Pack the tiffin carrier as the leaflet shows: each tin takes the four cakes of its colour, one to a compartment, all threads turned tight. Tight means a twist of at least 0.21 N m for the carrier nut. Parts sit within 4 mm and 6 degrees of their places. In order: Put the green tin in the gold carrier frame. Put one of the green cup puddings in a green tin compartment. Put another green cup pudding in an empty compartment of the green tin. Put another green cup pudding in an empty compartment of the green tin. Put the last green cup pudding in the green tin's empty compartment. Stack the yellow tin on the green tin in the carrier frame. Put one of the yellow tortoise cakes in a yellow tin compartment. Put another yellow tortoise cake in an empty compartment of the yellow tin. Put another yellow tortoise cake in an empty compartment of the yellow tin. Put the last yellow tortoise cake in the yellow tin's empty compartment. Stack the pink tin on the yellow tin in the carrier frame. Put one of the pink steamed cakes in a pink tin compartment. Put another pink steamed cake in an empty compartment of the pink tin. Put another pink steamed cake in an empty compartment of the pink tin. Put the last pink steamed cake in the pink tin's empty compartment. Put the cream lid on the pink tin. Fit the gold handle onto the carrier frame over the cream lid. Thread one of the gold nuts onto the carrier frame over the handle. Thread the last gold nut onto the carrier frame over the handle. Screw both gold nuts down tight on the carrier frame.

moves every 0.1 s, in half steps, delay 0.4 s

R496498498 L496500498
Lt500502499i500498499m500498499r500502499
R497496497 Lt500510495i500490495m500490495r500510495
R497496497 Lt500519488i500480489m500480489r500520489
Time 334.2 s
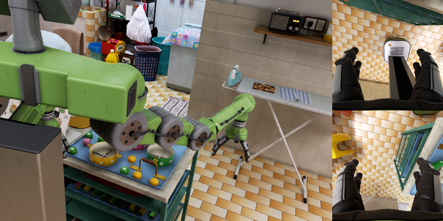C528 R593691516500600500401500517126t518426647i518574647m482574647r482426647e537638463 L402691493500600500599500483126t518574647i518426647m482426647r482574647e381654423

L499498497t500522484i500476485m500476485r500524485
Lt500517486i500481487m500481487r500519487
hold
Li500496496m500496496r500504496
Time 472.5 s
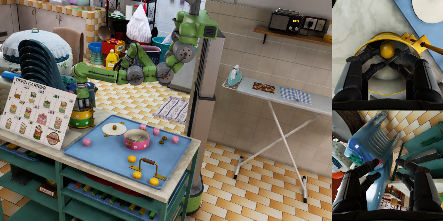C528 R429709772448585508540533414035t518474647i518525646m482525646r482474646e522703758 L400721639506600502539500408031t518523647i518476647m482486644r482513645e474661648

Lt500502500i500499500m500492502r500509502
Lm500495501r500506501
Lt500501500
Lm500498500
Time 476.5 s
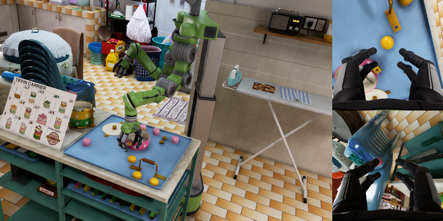C528 R429709772448585508540533414035t518474647i518525646m482525646r482474646e521703759 L479723557504600496419500441050t519533646i518467647m482467646r482533647e518665625

hold
hold
hold
hold
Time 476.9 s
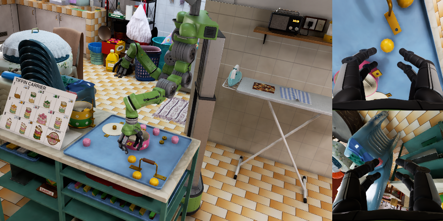C528 R429709772448585508540533414035t518474647i518525646m482525646r482474646e521703759 L480725556503600495419500442050t519533646i518467647m482467646r482533647e519666624

hold
L501498503
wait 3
L501508503
L501520503
L501534503
L501542503
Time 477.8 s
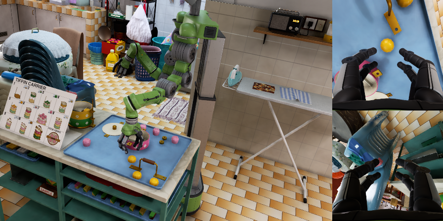C528 R429709772448585508540533414035t518474647i518525646m482525646r482474646e521703759 L480725556503600495418500443050t519533646i518467647m482467646r482533647e519666624

L503540503
L501526503t500497500i500503500m500502500r500497500
L501514503t500492500i500509500m500508500r500492500
L502506501t500488500i500512500m500512500r500488500
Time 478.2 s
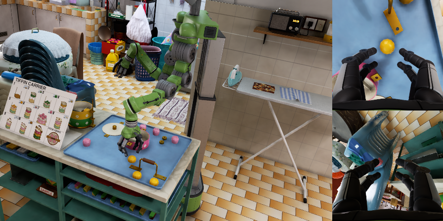C528 R429709772448585508540533414035t518474647i518525646m482525646r482474646e521703759 L480730557504600496418500443050t519533646i518467647m482467646r482533647e519668624

Lt500488500i500513500m500512500r500488500
Lt500501500i500502500m500512500r500488500
Lt500497499i500506498m500501499r500498499
Lt500494498i500510496m500502498r500497498
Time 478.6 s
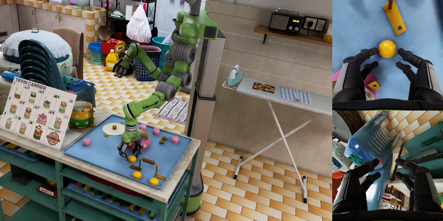C528 R429709772448585508540533414035t518474647i518525646m482525646r482474646e521703759 L480736557504600495418500443039t519528647i518473647m482472646r482528647e519671625

Lt500493498i500509497r500499498
Lt500491498i500510498m500504499r500497499
Li500510498
Lm500502500
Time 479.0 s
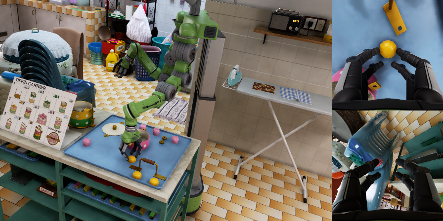C528 R429709772448585508540533414035t518474647i518525646m482525646r482474646e521703759 L480736557504600495418500443034t519525647i518476647m482482646r482517646e519671625

L501496503
L501484503
L498468504499502502500
L491442511499506502500t500494498i500510497m500502499r500498499
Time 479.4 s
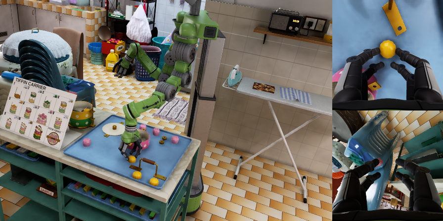C528 R429709772448585508540533414035t518474647i518525646m482525646r482474646e521703759 L480736557503600495418500443031t519524647i518476647m482485644r482515645e519671625

L478420525500514500500t500497500i500506499m500503500r500497500
L451416546500528500500t500497500r500497500
L446440553501532498500t500499501i500498502m500499502r500501502
L468472532501520498500t500501501i500499501m500499501r500501501
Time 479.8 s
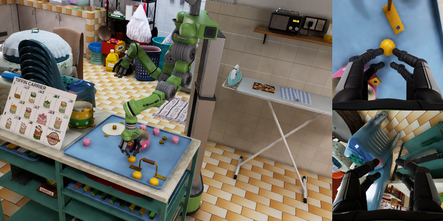C528 R429709772448585508540533414035t518474647i518525646m482525646r482474646e521703759 L479731557503600495418499443016t519517645i518485645m482485645r482514645e519670625

Lt500502502i500497502m500497502r500503502
Lt500501500i500500501m500500501r500500501
L503498499500500500500t500496498i500506498m500506498r500494498
L502498501t500497499i500503499m500503499r500497499
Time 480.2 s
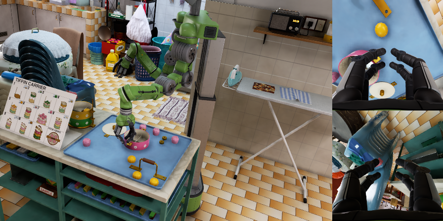C528 R429709772448585508540533414035t518474647i518525646m482525646r482474646e521703759 L470717565502600494409500459011t519514646i518488645m482487645r482513645e517664629

Lt500495499i500506498m500506498r500494498
hold
Lt500502502i500495502m500496502r500504502
Lm500495502r500506502
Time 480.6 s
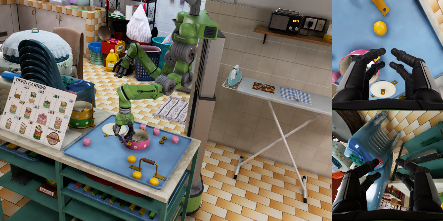C528 R429709772448585508540533414035t518474647i518525646m482525646r482474646e522703759 L470717565503600494408500460008t519513645i518490645m482488645r482511645e516664629

L511500496t500509501i500489502m500490502r500511502
L521504487500502500500t500512500i500487500m500487500r500513500
L535512474500506500500t500516500i500484500m500483500r500516500
L547520464502508501500t500513500i500485500m500485500r500515500
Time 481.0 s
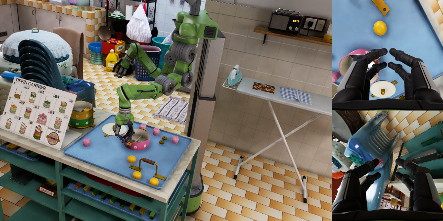C528 R429709772448585508540533414035t518474647i518525646m482525646r482474646e521703759 L470717566503600494408500460006t519512646i518490646m482489646r482510646e516664629

L544524465501506503500t500508500
L533526475499504502500r500505500
L518520488
L508510497498502499500
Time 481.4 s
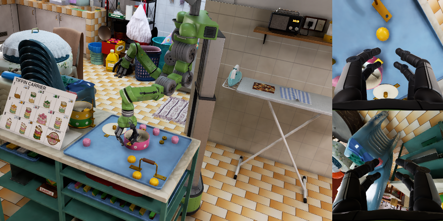C528 R429709772448585508540533414035t518474647i518525646m482525646r482474646e522703759 L475719561502600494407500463038t519528647i518474647m482474647r482526647e518664628

L503502499
L502500501
L504500502500500500500
hold
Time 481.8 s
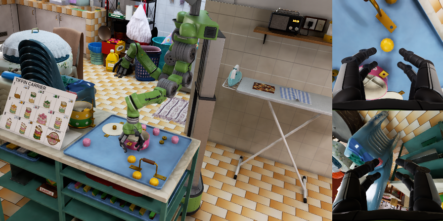C528 R429709772448585508540533414035t518474647i518525646m482525646r482474646e521703759 L480724557501600495406500465050t519533647i518467647m482467647r482533647e520666626

hold
L501500503
L501508503
L500518504
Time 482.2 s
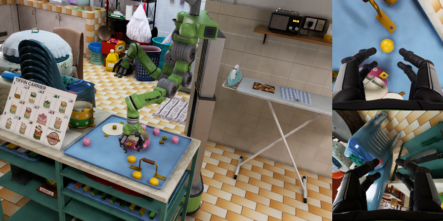C528 R429709772448585508540533414035t518474647i518525646m482525646r482474646e521703759 L481725556502600494406500465050t519533647i518467647m482467647r482533647e520667626

L500534504
L500544504
L501538503
L502526501t500497500i500503500m500503500r500497500
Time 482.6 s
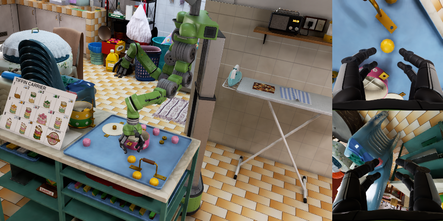C528 R429709772448585508540533414035t518474647i518525646m482525646r482474646e521703759 L481726557502600494406500466050t519533647i518467647m482467647r482533647e520667626

L504514502t500491500i500509500m500508500r500492500
L503506503t500487500i500512500m500512500r500488500
Lt500487500i500512500m500512500r500488500
Lt500497500i500502500m500512500r500488500
